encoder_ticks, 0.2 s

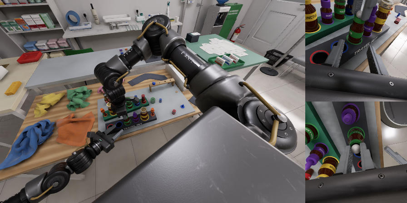R joints 102 12 -114 109 -66 4 113, 463 -95 116, 0 0 -100, -96 29 0, 17. L joints 49 36 -98 117 9 -19 -131, 430 -23 77, 37 -88 -31, -92 -38 0, 48. Torso joints 696. Base. Head -36 51. Camera 112 -44 636, 51 -37 -78, -59 -81 0
3205,2180,747,3287,1299,2093,3328,17,2603,2458,937,3375,2145,1835,555,48,696,0,0,2048,1639,2628

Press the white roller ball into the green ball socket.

3205,2181,747,3287,1299,2093,3328,12,2603,2458,938,3375,2145,1834,556,48,696,0,0,2048,1640,2628
